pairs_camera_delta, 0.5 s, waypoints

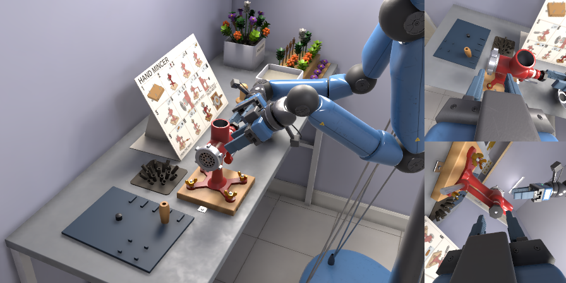R 79 -60 1436, -42 50 -76, 71 -34 -62, 47. L 57 1 1229, -69 43 58, 33 -53 78, 46. Base. Camera 901, 1 -83 -55

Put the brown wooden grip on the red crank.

R: position x=+0 y=+0 z=-1 rotation rx=+0.1 ry=+0.0 rz=+0.0 | L: position x=-95 y=+74 z=-50 rotation rx=-1.8 ry=+6.7 rz=-2.0 | base forward=+0 left=+0 turn_left=+0.0
